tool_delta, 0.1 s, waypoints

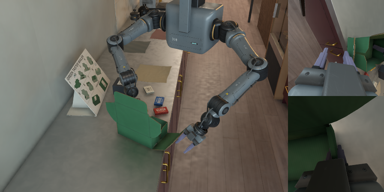R -153 1042 1286, -23 93 -28, -82 -2 58, 13. L 152 1008 1063, -60 80 3, -60 -46 65, 52. Base. Camera 1063, -2 55 84, 100 4 0

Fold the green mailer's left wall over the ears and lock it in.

R499503503495502500494 L509526495501501498510 B500500500
